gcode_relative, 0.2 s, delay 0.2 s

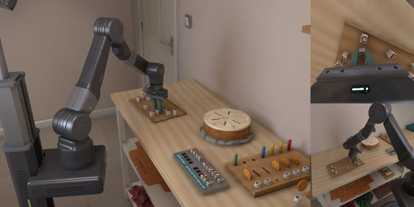R 438 392 37, 0 0 -100, -79 62 0, 19. Base. Camera 340 -1179 802, 5 91 -42, 100 -7 -4

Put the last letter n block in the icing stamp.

G91 G1 X0.0 Y-1.0 Z10.8 A0.0 B0.0 C0.0 S12.2
